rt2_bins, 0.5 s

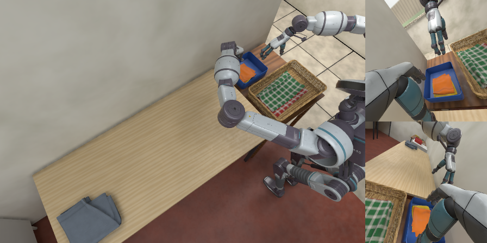R 727 -154 232, 0 0 -100, 36 93 0, 118, tips 21 -11 152, 30 127 154, 5 127 155. L 831 97 234, 0 0 -100, -35 94 0, 117, tips 21 11 153, 30 -127 154, 6 -127 155. Base. Camera 144 966 1500, 37 -22 -90, -57 -82 -4

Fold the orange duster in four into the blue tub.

0 113 98 146 129 128 85 0 128 128 128 128 128 128 128 128 128 96 158 148 127 128 170 0 128 128 128 128 127 128 127 128 129 128 128 128
